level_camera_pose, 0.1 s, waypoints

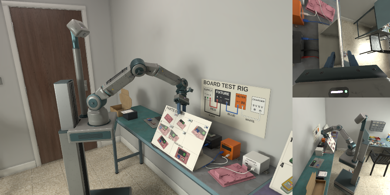R 219 444 1229, -12 78 -62, -74 -49 -47, 40. Base. Camera 701, -1 26 97, 100 4 0
R555611557488578438426451453040 B500500500

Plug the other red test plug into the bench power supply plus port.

R557604559488578438426452453060 B500500501
